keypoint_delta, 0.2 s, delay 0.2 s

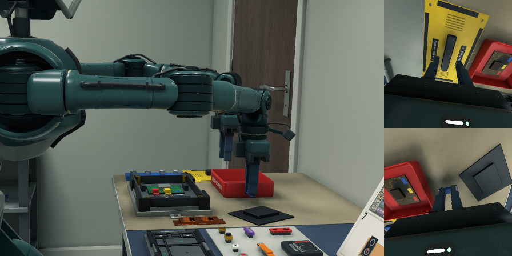R 152 332 1339, 0 100 -1, 19 -1 -98, 15. L 106 309 1626, -1 100 0, 20 0 -98, 41. Base. Camera 371, 0 14 99, 100 -3 0

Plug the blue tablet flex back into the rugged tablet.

R439463500501500493498500509
